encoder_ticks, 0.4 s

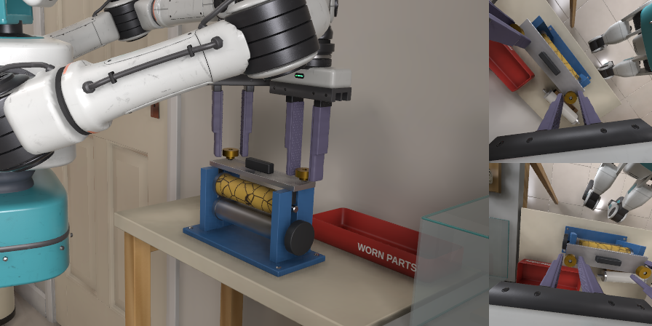R joints 114 32 -98 86 -70 96 37, 492 -160 972, 0 0 -100, -29 96 0, 37. L joints 114 14 -93 85 113 -94 -33, 442 16 973, 0 0 -100, -97 25 0, 37. Torso joints 256. Base. Camera -11 -968 1201, 43 87 -23, 90 -43 3
3349,2409,929,3023,1254,3146,2463,37,3341,2202,986,3015,3331,978,1675,37,256,0,0,2048

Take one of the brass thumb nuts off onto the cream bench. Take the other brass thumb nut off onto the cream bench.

3391,2404,867,3025,1292,3109,3029,37,3296,2202,1045,3018,3283,936,1116,37,256,0,0,2048
